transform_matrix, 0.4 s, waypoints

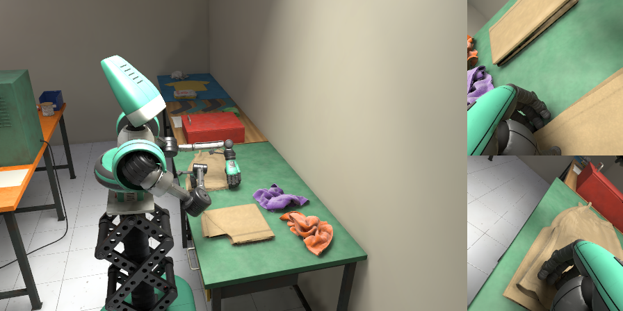R 288 267 818, -1 11 -99, 0 99 11, 46, tips 15 7 124, 21 67 125, 4 68 125, -13 67 122, -28 72 109. L 486 267 816, 0 6 -100, 0 100 6, 35, tips 15 -22 124, 21 -76 125, 4 -68 125, -12 -68 122, -28 -68 109. Base. Camera 71 -1448 1841, 22 87 -43, 97 -24 1
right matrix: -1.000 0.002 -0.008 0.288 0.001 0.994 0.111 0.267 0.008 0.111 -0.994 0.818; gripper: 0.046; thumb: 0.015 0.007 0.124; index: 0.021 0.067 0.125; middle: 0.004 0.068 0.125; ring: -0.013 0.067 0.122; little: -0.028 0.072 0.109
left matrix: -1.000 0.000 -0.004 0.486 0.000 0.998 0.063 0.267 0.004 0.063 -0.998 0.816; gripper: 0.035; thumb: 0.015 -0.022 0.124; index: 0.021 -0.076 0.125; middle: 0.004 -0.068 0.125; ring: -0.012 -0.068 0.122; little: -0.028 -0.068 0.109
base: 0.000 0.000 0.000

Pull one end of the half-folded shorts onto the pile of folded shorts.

right matrix: -1.000 0.002 -0.010 0.288 0.001 0.993 0.122 0.272 0.010 0.122 -0.993 0.813; gripper: 0.027; thumb: 0.015 0.011 0.124; index: 0.021 0.059 0.125; middle: 0.004 0.060 0.125; ring: -0.013 0.057 0.122; little: -0.028 0.064 0.109
left matrix: -1.000 -0.001 -0.006 0.486 -0.001 0.997 0.071 0.275 0.006 0.071 -0.997 0.812; gripper: 0.014; thumb: 0.015 -0.028 0.124; index: 0.021 -0.070 0.125; middle: 0.004 -0.060 0.126; ring: -0.012 -0.059 0.122; little: -0.027 -0.060 0.109
